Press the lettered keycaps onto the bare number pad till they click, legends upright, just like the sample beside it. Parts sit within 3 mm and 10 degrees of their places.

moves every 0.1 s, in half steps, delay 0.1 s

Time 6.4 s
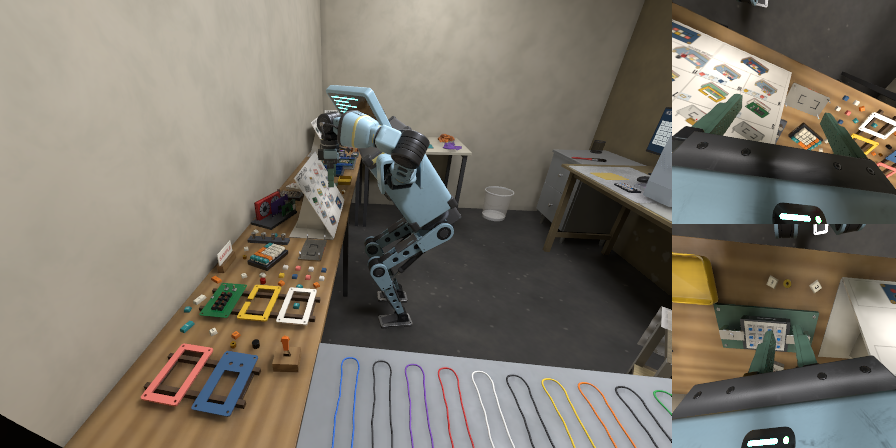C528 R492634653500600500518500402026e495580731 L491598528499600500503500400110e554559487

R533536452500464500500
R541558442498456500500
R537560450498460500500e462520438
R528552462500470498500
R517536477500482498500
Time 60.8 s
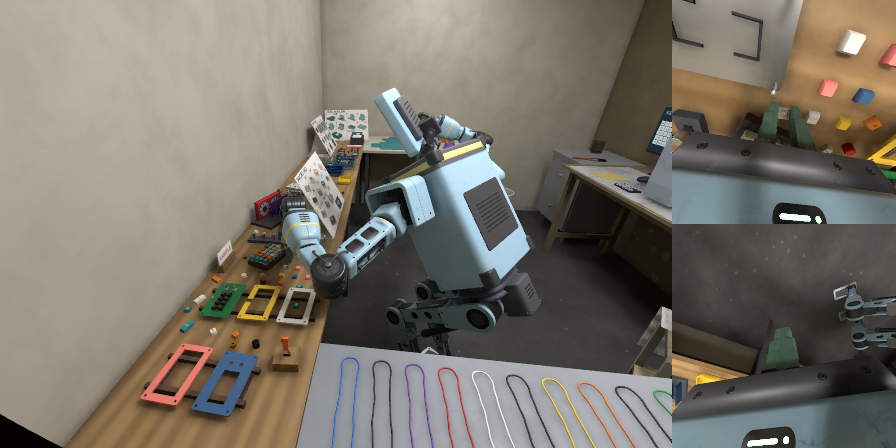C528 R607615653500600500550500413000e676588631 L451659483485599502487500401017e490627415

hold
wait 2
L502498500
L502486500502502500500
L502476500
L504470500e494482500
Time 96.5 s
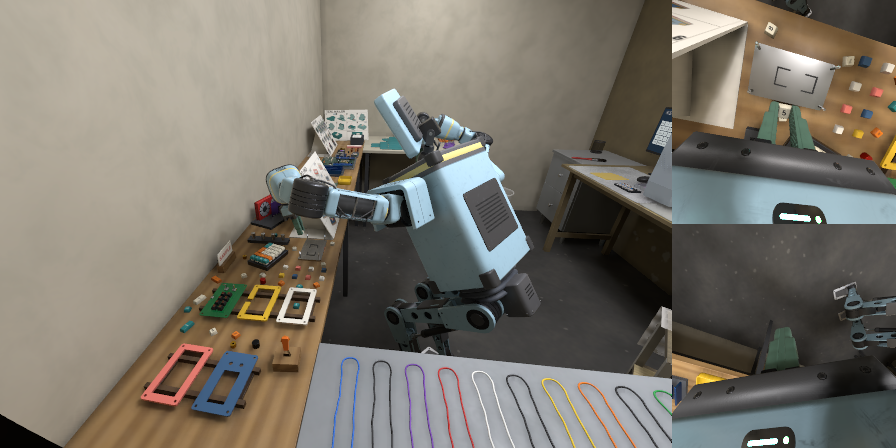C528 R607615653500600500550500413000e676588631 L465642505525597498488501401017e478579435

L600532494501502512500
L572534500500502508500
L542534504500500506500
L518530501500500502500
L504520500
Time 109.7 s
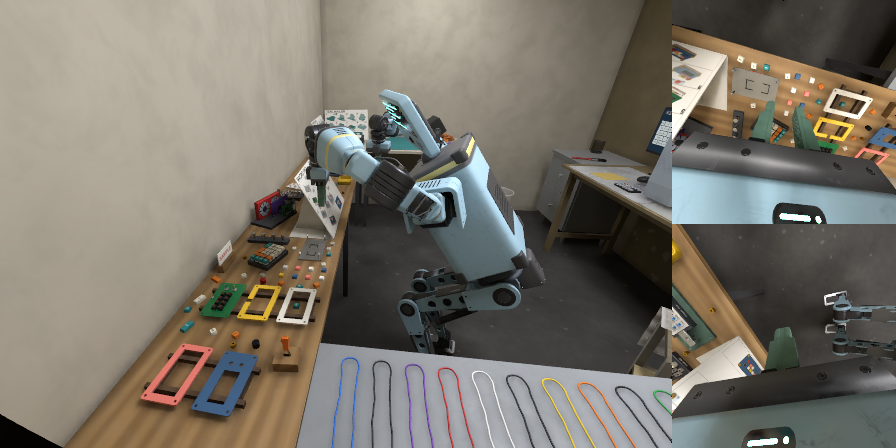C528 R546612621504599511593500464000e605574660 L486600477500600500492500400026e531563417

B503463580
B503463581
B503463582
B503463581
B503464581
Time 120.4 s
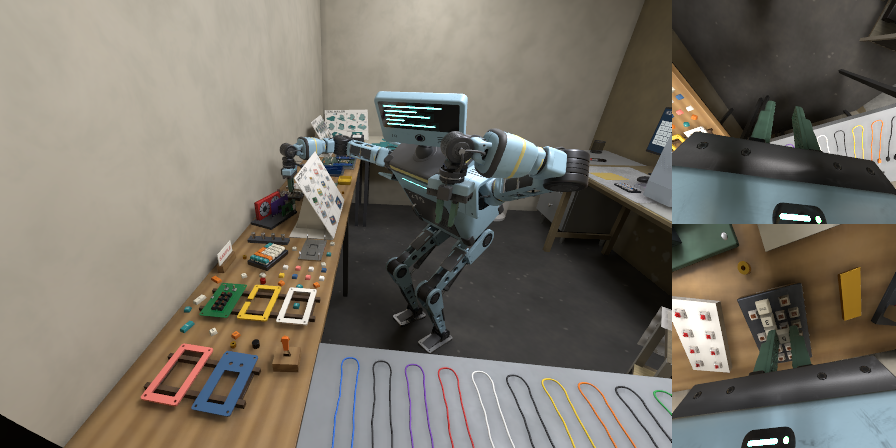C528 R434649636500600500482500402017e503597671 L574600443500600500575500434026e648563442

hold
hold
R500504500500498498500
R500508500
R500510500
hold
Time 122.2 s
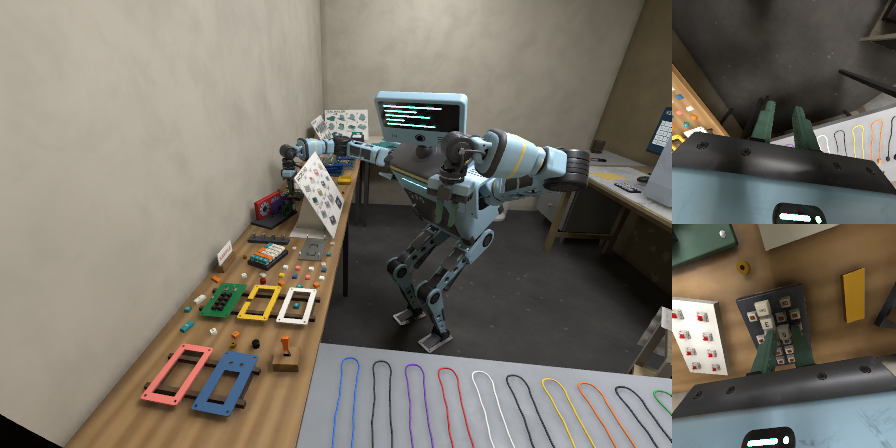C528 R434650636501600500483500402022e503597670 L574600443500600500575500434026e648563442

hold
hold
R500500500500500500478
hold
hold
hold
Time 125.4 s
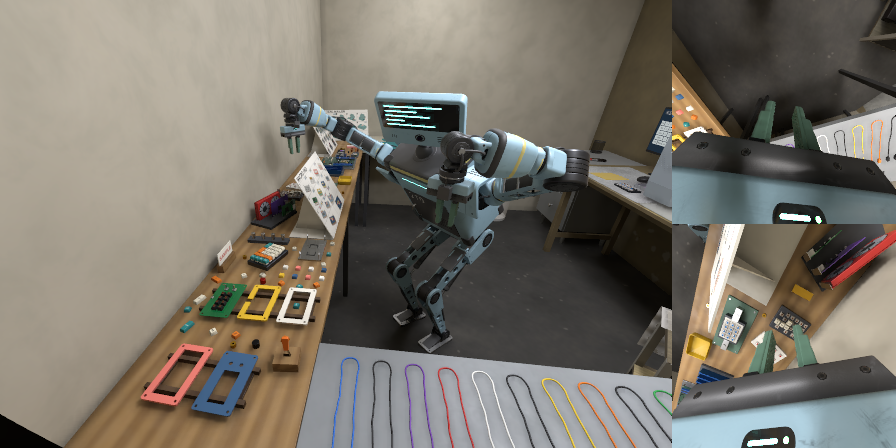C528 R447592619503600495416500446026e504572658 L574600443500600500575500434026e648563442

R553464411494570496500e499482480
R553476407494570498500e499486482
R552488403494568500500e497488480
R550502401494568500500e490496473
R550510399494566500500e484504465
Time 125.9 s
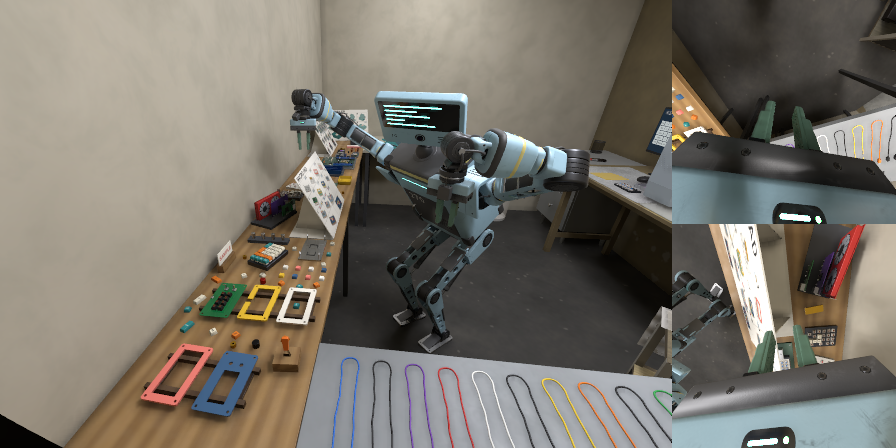C528 R461583594499599488400500509026e503567653 L574600443500600500575500434026e648563442

R550520397494564502500e484504461
R548526397494564502500e487496455
R546536399494562502500e483500443
R544542399494562504500e484500439
R542552401496560504500e492492432
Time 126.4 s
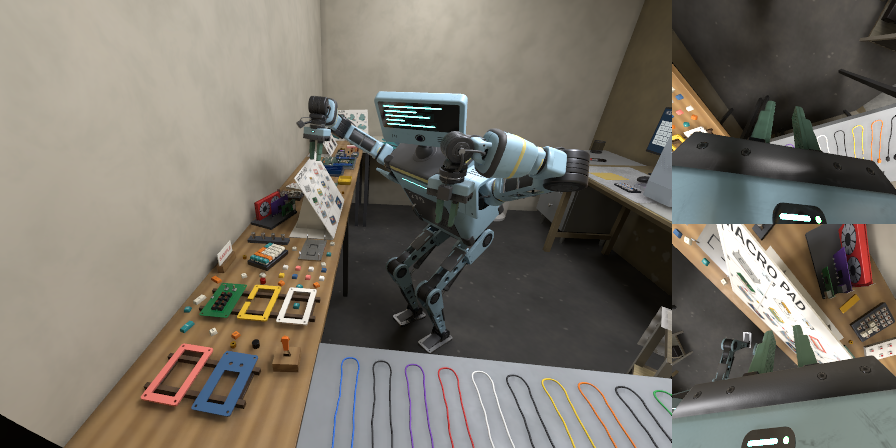C528 R474588568490599487421500561026e499567640 L574600443500600500575500434026e648563442

R541558406496558504500e496490426
R539564408496558504500e489510416
R535570410498556504500e491516408
R531578412498554504500
R527582416498554504500
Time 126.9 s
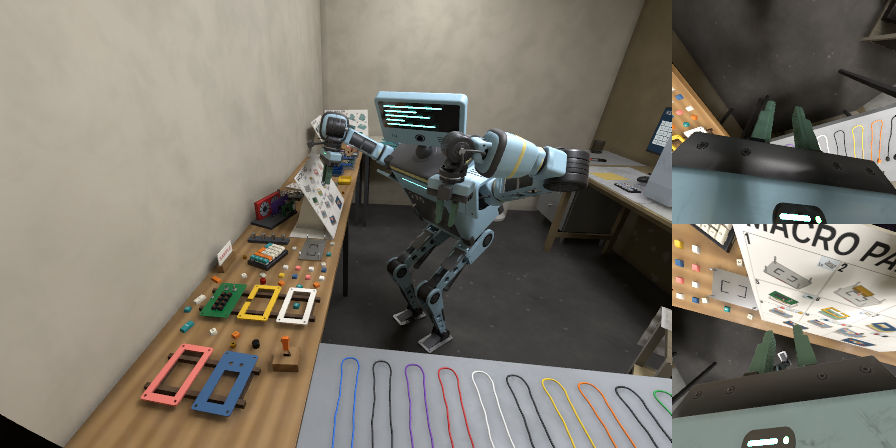C528 R486606539480598494470499595026e497568618 L574600443500600500575500434026e648563442

R524590425498552504500
R520596429498550504500
R516602435500546504500
R511604445500542504500
R504594462498532502500
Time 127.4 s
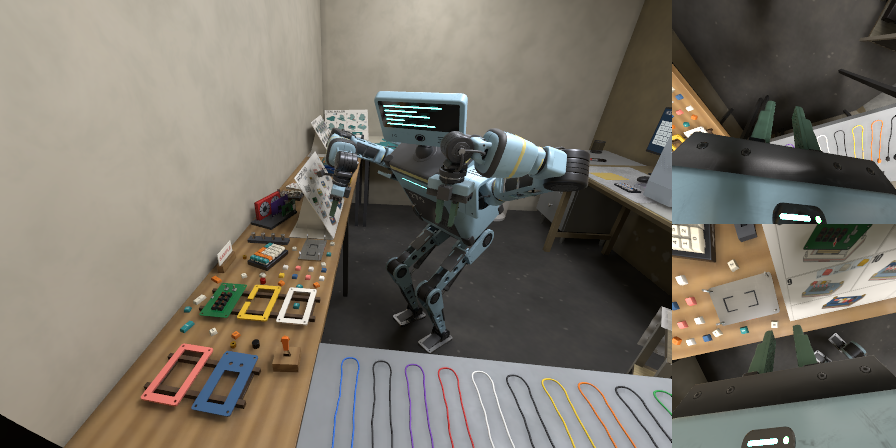C528 R492632518476597505519499598026e499576592 L574600443500600500575500434026e648563442

R499578478498522502500e506536462
R495552490500512502500e505520480
R496532496500504500500
R498518498
R498508500
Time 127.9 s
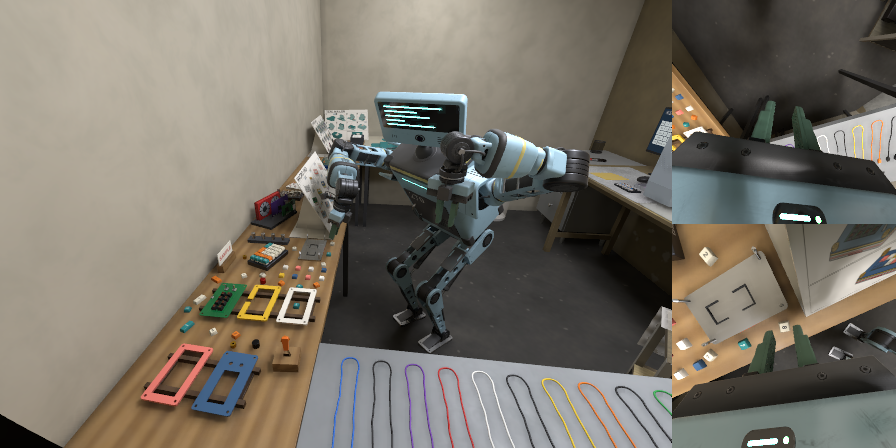C528 R492650512476597510537500593026e501585582 L574600443501600500575500434026e648563442

hold
hold
hold
R498518502500502500500
R496536502500504500500
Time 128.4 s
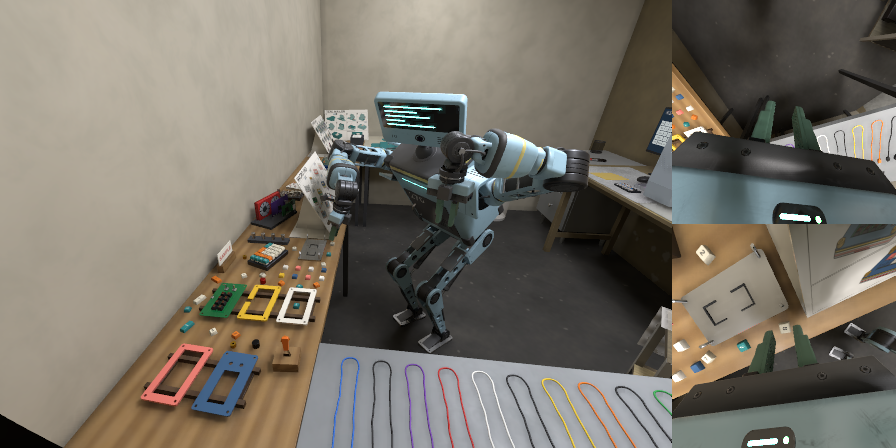C528 R492652512476597510537500593026e501585583 L574600443500600500575500434026e648563442

R494538502
R496528502
R498518502
R498508500
R498504500
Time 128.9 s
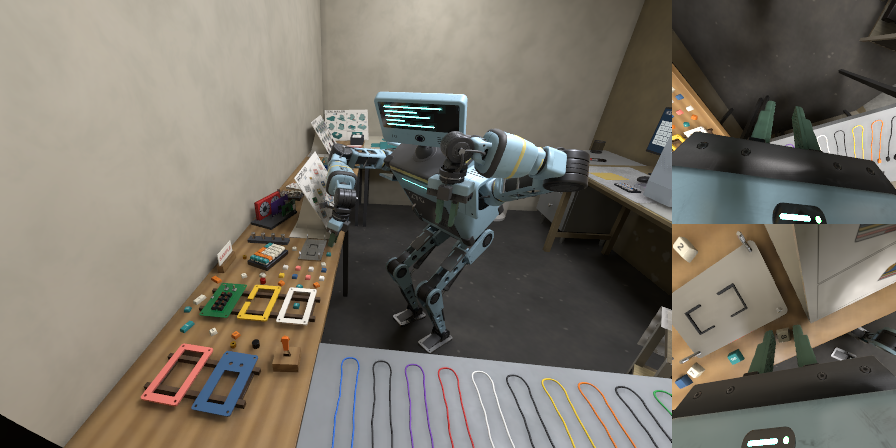C528 R491659512476597510538500592026e500590582 L574600443500600500575500434026e648563442

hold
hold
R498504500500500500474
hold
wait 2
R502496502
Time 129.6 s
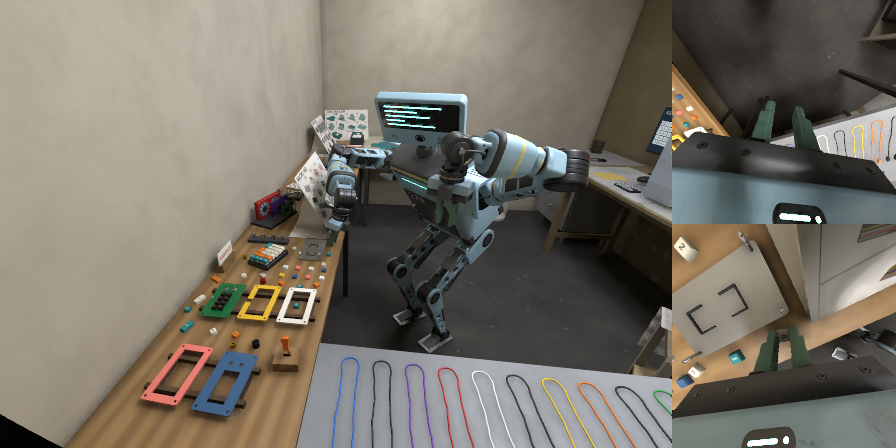C528 R491659512476597509538500592017e500590582 L574600443500600500575500434026e648563442

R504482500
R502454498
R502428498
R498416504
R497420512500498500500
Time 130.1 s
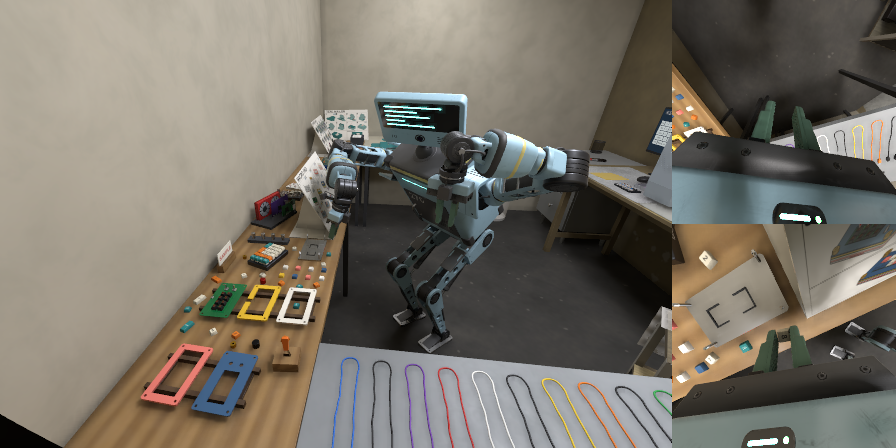C528 R491648512476597510538500592018e500585583 L574600443500600500575500434026e648563442

R491416525500492500500
R486404539500486500500
R481398551502480500500
R475400560502478500500e498450566
R472404566500476498500
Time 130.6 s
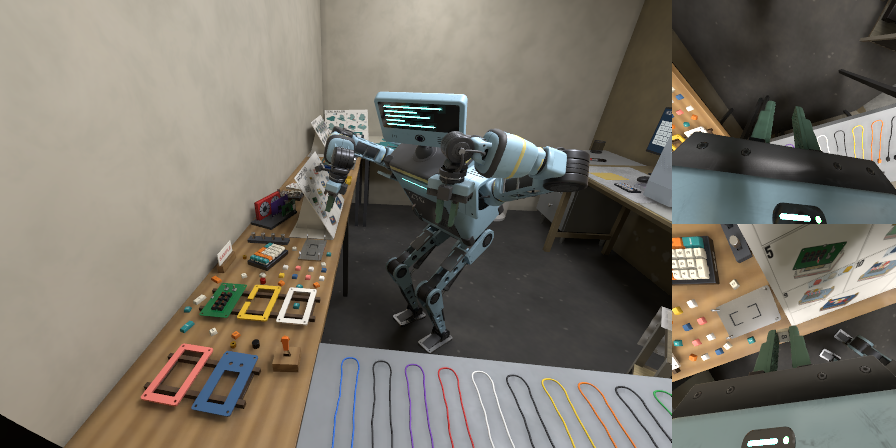C528 R488622522475597507526500597017e500573594 L574600443500600500575500434026e648563442

R468408570500472498500
R466416574500470498500
R463420580502468500500
R459426585502466500500
R457434587500466498500
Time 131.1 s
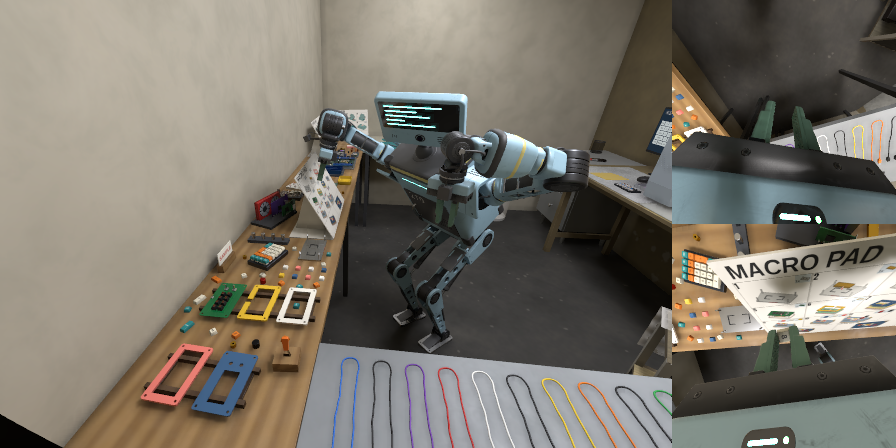C528 R478598543475597499498500600017e499564616 L574600443500600500575500434026e648563442

R453444591500464498500
R451452595502460500500e504506578
R450462599502458500500e506510578
R448474601500456500500e506520578
R446488603500456500500
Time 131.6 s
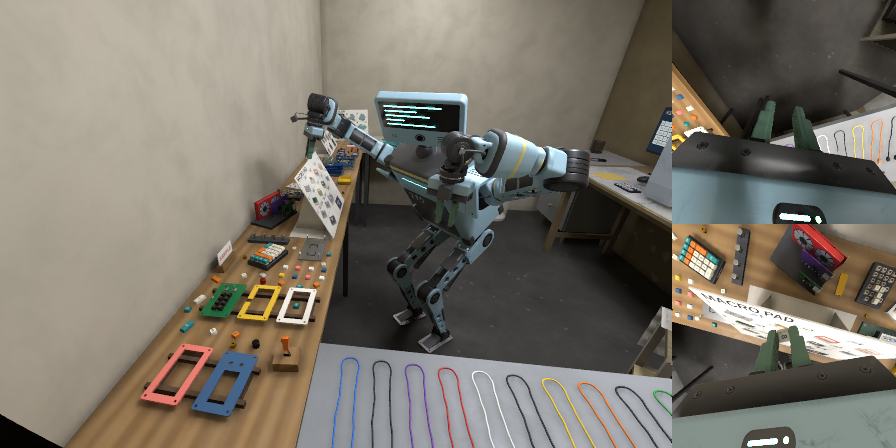C528 R465584569478597490461500592017e499566638 L574600443500600500575500434026e648563442

R444502603502456500500
R446516601502456500500
R446528599500458500500
R448542597500458500500
R451554593500460500500
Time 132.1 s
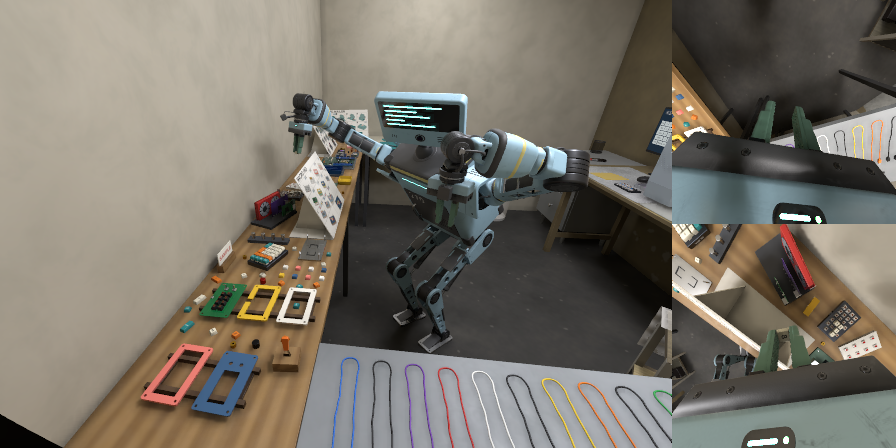C528 R450588598484597482427500568017e501575655 L574600443500600500575500434026e648563442

R453564587500462500500e511536543
R457572583500464500500
R460580576500466500500
R462590572500470500500
R468596566500472502500
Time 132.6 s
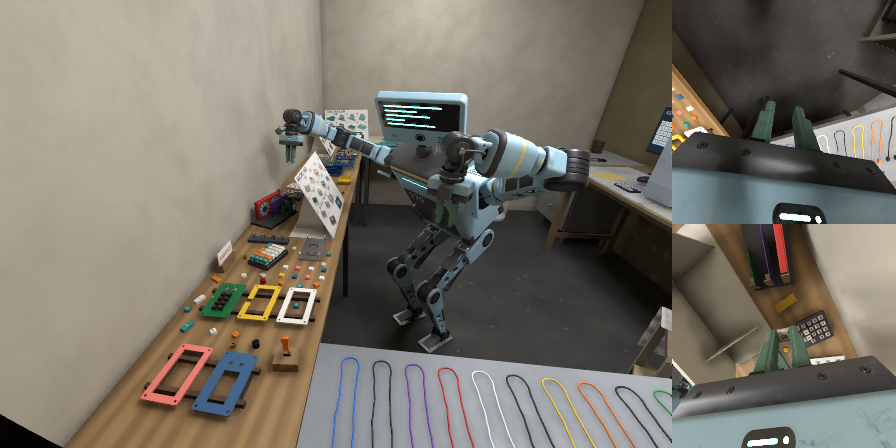C528 R437607621491597477408501540017e503587667 L574600443500600500575500434026e648563442

R471600560500474502500
R475604552500478500500
R480608543500482500500
R486600533500488500500
R491580519498494500500e505518510
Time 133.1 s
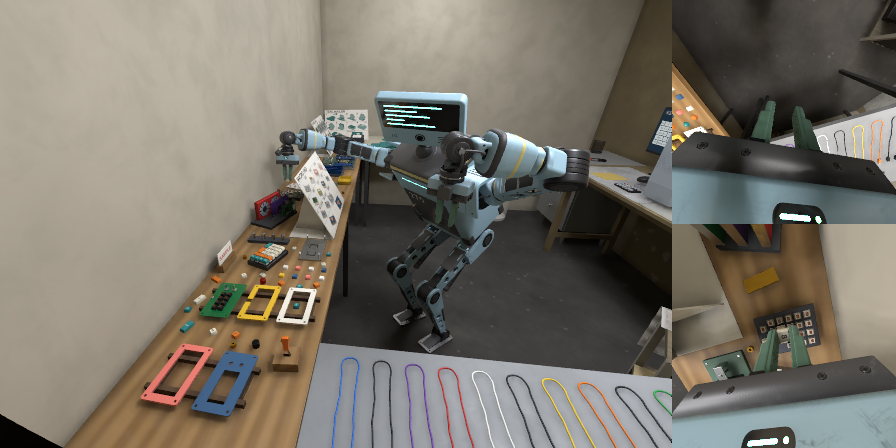C528 R430636635496597475402501520017e505598672 L574600443500600500575500434026e648563442

R496558508
R500536502500498502500
R502520500
R500510500
hold
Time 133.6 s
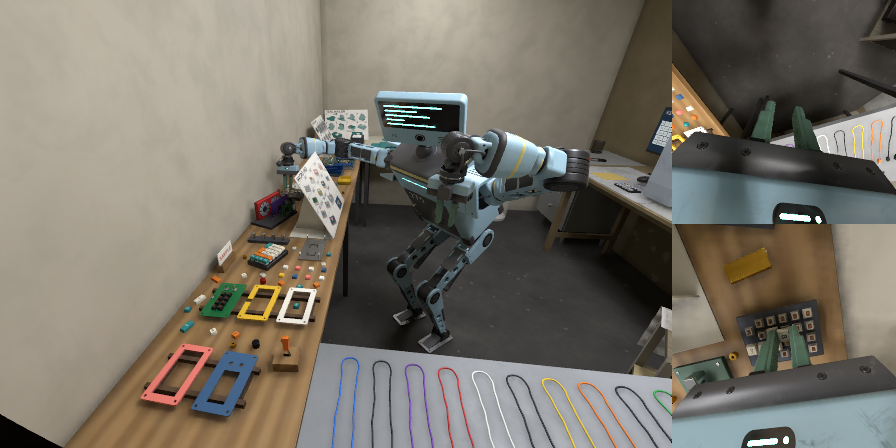C528 R429648637495597475401500517017e505601674 L574600443500600500575500434026e648563442

hold
R500500500
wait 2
R500502498
R500504498
R500506498
R500506498
R500504500
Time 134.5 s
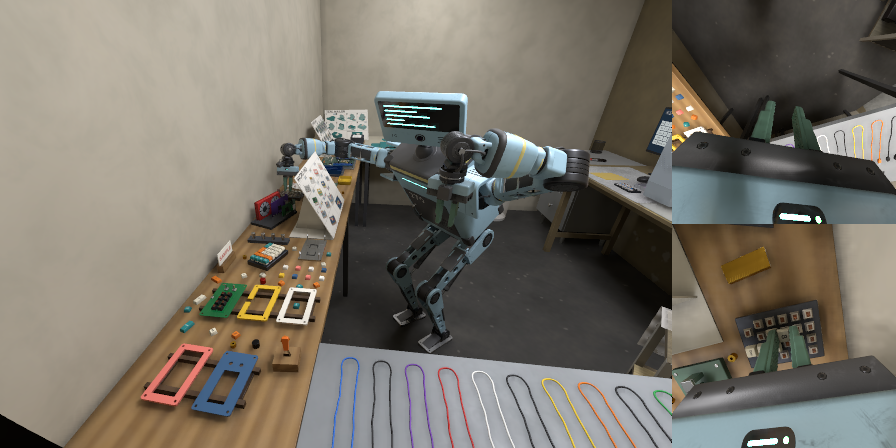C528 R429649637496597475401500517017e505602674 L574600443500600500575500434026e648563442

hold
hold
hold
R500500500500502500510
R500500500500502500505
hold
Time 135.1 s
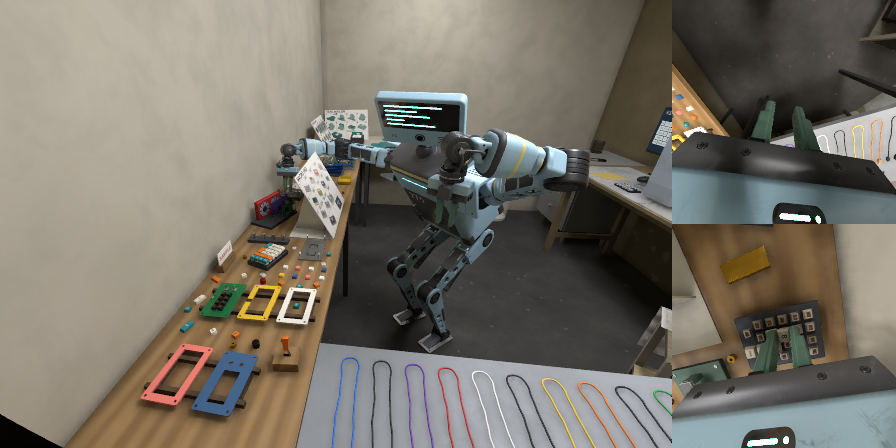C528 R429650637495597475402500518025e505602674 L574600443500600500575500434026e648563442

hold
R500500500514498497500
R500498502542498492500
R500494502546500491500
R498494500526502497500
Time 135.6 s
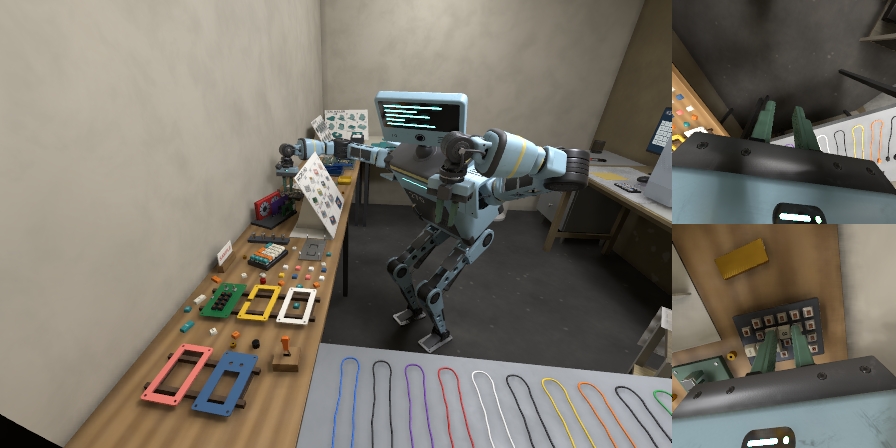C528 R430650637498599489401500517022e503600670 L574600443500600500575500434026e648563442

hold
hold
hold
R500500500500498500478
hold
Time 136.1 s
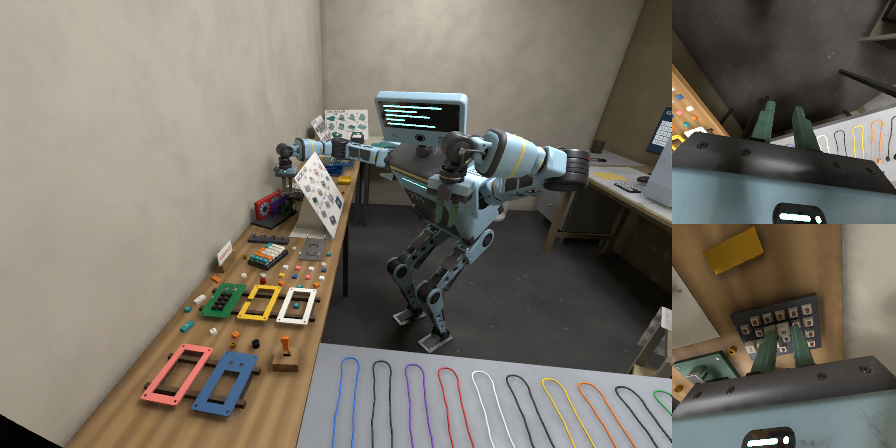C528 R429649637500600500402500518022e501599667 L574600443500600500575500434026e648563442

hold
hold
R500506500
R500518500
R502520500
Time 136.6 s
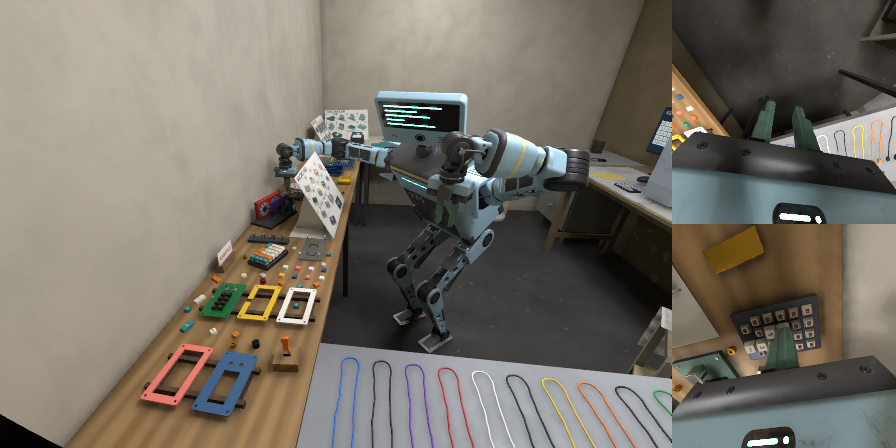C528 R429650637500600500402500517000e501599667 L574600443500600500575500434026e648563442

R500516500
R500510500500500498500
R500498500
R500492500
R500490500
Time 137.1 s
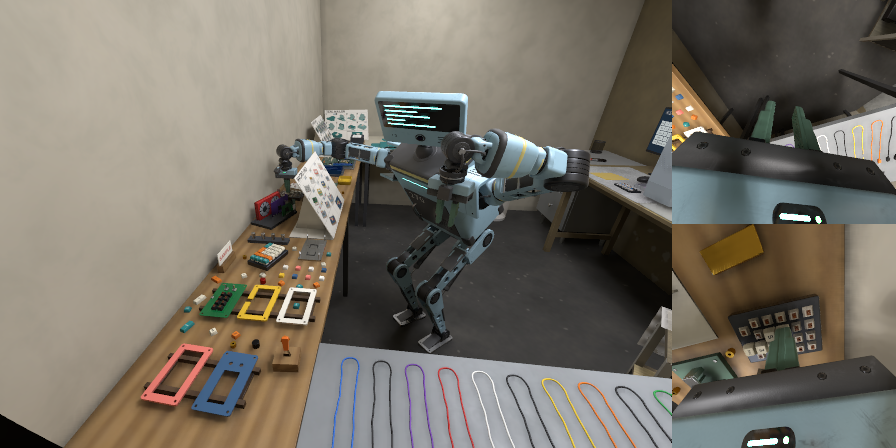C528 R429651637500600500402500517000e500600667 L574600443500600500575500434026e648563442

hold
hold
hold
R502474500500500500526
R504442498500502500500
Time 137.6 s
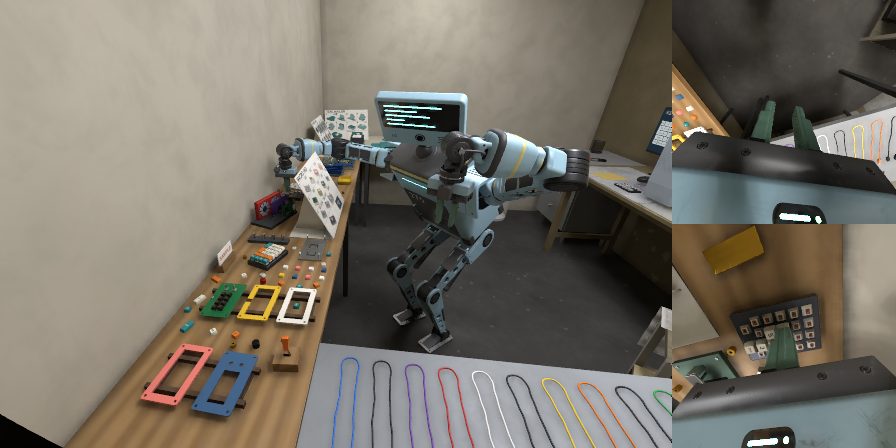C528 R429650637500600500402500517000e500600667 L574600443500600500575500434026e648563442

R510408493498506502500
R516388491496508500500e504458496
R523380485494512500500e506454496
R531382476494516502500
R536386466494520502500
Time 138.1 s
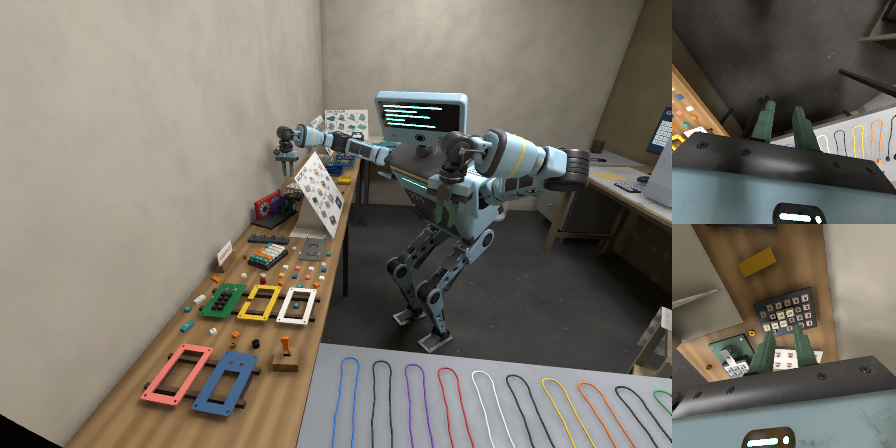C528 R433624635499600497403500523026e501591666 L574600443500600500575500434026e648563442

R539392454492522502500
R545402441490526503500
R550410431490530503500
R551424419490532505500e503464484
R553436409490532507500e503464482
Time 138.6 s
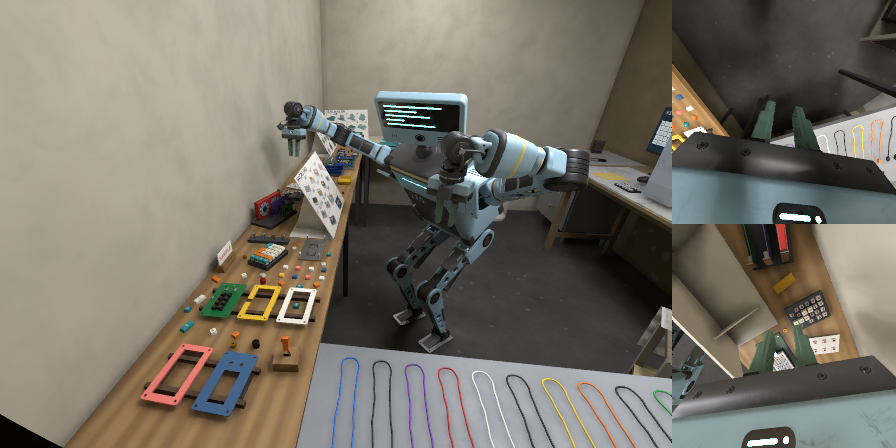C528 R445596621495599489411500545026e503582664 L574600443500600500575500434026e648563442

R554452401490534507500e499472478
R552466395490536507500e494472468
R550480389492536506500e492476462
R549492385492534506500e491474456
R547506385492534506500e491474450
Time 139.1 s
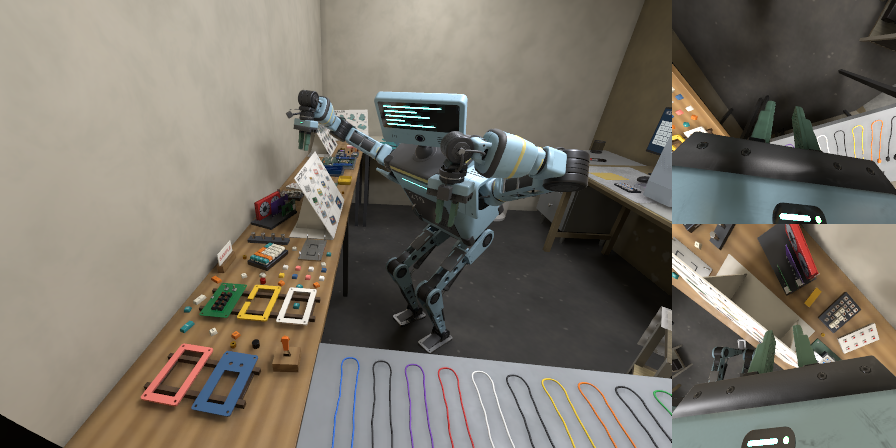C528 R460583593484598485430499572026e502573656 L574600443500600500575500434026e648563442

R544516387492534506500e489476441
R541526385494532506500e488480435
R540534388494530506500e490480426
R538542390494530508500e491484420
R536548392496528508500e493488414
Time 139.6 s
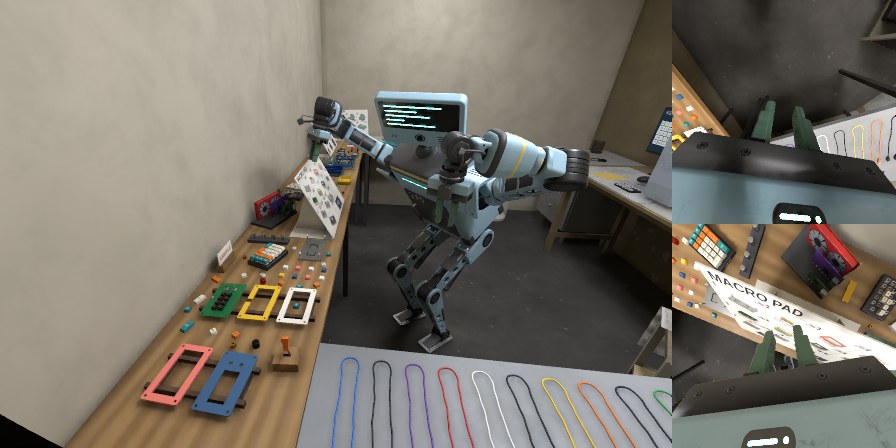C528 R472588562473595487456500590026e499567639 L574600443500600500575500434026e648563442

R534556394496526506500e497492406
R532560396496526506500e500498404
R530566398498526506500e504504400
R528570402498524506500
R527576406498522506500
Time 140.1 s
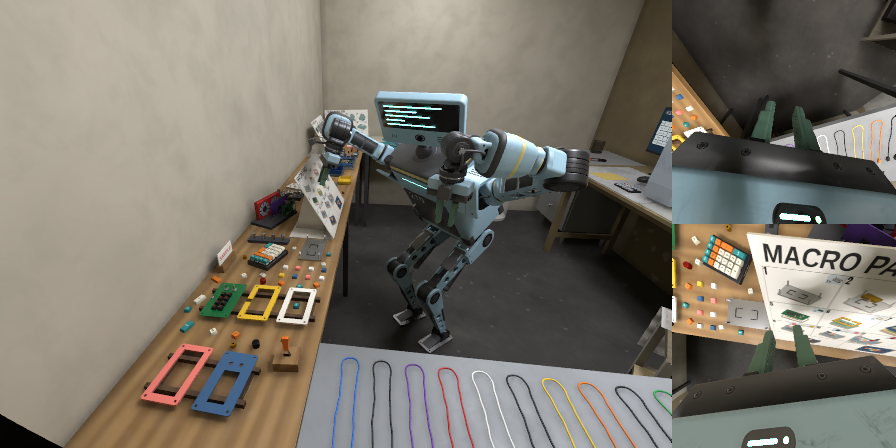C528 R481604532464593493481500598026e499565612 L574600443500600500575500434026e648563443

R523582409498522506500
R521586411498520506500
R521590417498520506500
R518594423498518506500
R514596429500516506500
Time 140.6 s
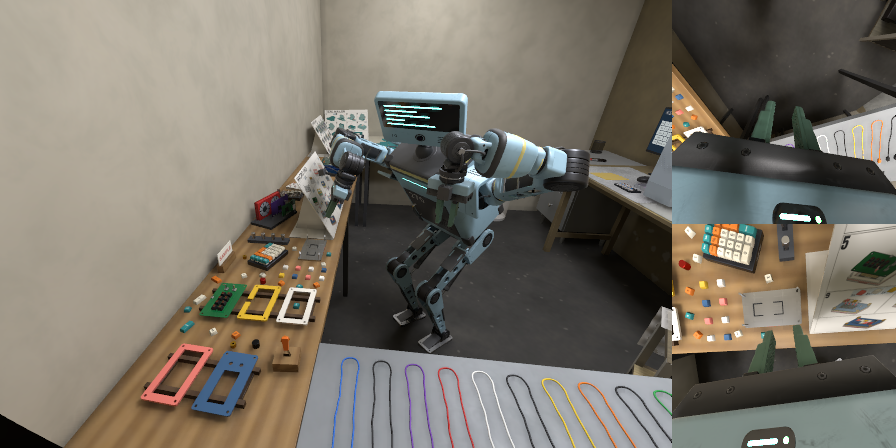C528 R488627507459591501502500600026e504575583 L574600443500600500575500434026e648563442

R509586443500512506500
R506568460498508504500
R501548478498506502500
R497532490
R496516494
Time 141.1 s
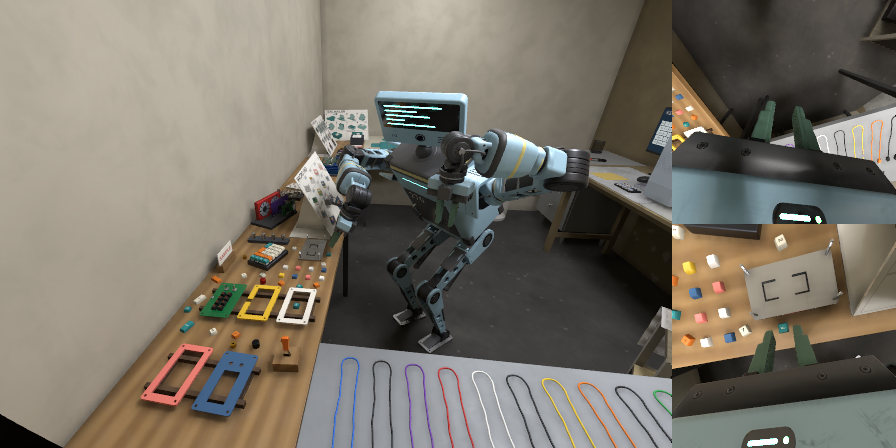C528 R491649493455589506513500599026e512588566 L574600443500600500575500434026e648563442

R498508498
hold
hold
hold
R486480505502498502500
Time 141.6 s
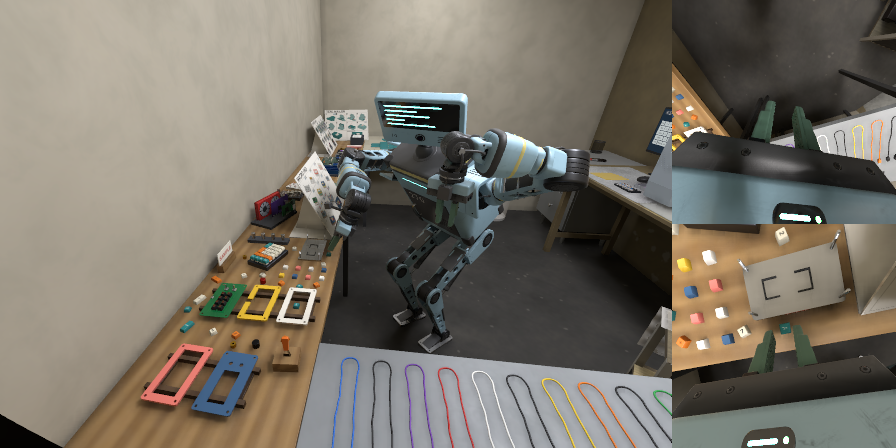C528 R490651493455589505513500599026e512590566 L574600443500600500575500434026e648563442

R471464512502494506500
R441464523501488512500
R416476535501482516500e469474548
R402492542501480518500
R404508542499480518500
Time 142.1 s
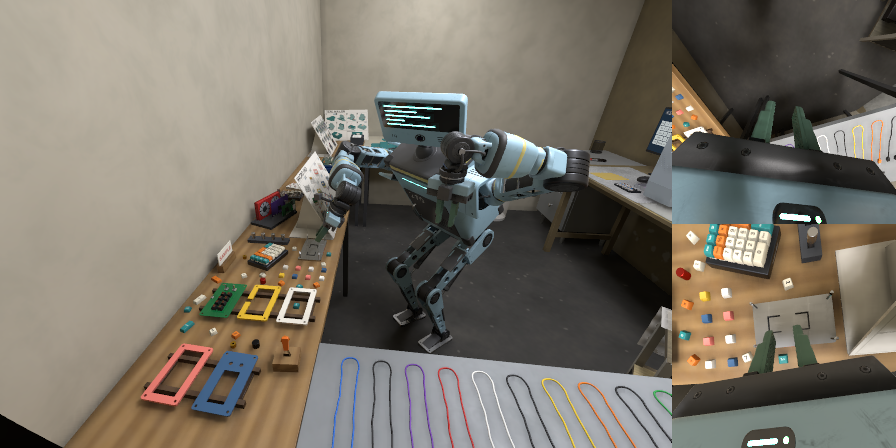C528 R475644499446584501502500600026e508585572 L574600443500600500575500434026e648563442

R422522535499484514500
R443530525501488510500
R465526512500494508500
R480518503498498504500
R490512503
